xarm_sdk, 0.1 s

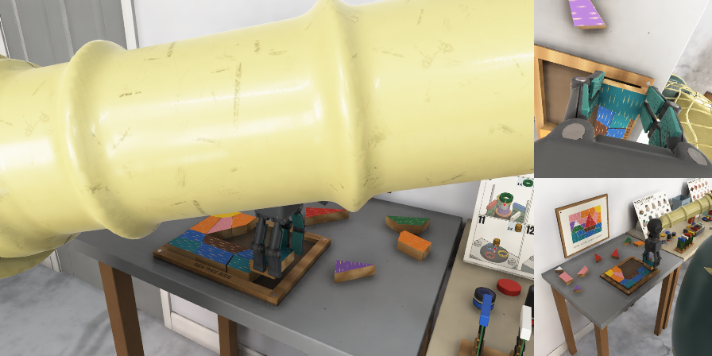R 535 -322 65, 0 1 -100, -100 5 0, 69. Base. Camera 0 -597 455, 81 45 -38, 48 -87 -1
arm.set_servo_cartesian([534.6, -321.8, 64.5, 179.7, 0.3, -93.1])
arm.set_gripper_position(520)
base.move(0.0, 0.0, 0.0)

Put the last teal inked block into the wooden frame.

arm.set_servo_cartesian([534.7, -320.9, 64.1, 179.7, 0.3, -92.6])
arm.set_gripper_position(477)
base.move(0.2, 0.0, 0.0)
